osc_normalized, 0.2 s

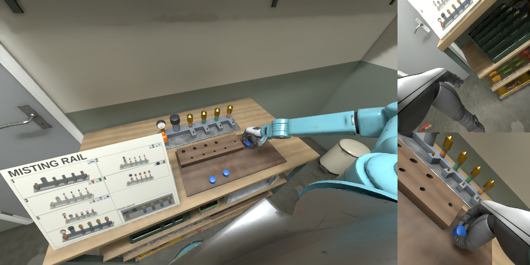R 383 -498 883, 0 0 -100, 99 -16 0, 21, tips 15 27 124, 24 63 126, 6 63 125. L 150 399 754, 0 0 -100, -100 0 0, 96, tips 15 12 123, 21 -106 124, 4 -106 125. Base. Head -30 46. Camera 117 -41 1432, 61 -35 -71, -50 -87 0

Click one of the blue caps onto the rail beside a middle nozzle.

[0.079, 0.024, 0.215, 0.000, 0.001, -0.191, 0.89, 0.001, -0.006, -0.001, 0.000, 0.000, 0.000, 0.000, 0.000, 0.000, 0.000, 0.000, 0.000, 0.000, 0.000, 0.000, -1.00, 0.000, 0.000, 0.000, 0.000, 0.000, 0.000, 0.000, 0.000, 0.000, 0.000, 0.000, 0.000, 0.000, 0.000]
